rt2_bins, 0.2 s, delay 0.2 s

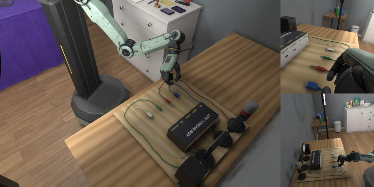R 713 -79 828, 46 -18 -87, -37 -93 0, 7, tips 22 38 129, 24 75 130, 8 52 89, -13 49 80. Camera 868 -797 1577, -30 57 -77, 88 47 1

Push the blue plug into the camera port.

0 131 120 114 130 128 130 240 128 128 128 128 128 128 128 128 128 128 128 128
